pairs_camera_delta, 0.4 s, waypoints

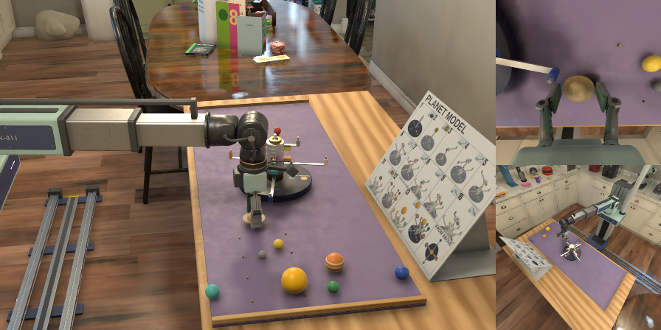R 15 123 1455, 2 88 47, 14 46 -87, 60. Camera 819, -2 -88 -47

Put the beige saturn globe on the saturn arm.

position x=+0 y=+5 z=+3 rotation rx=-0.4 ry=+0.1 rz=-0.3 grip=-6
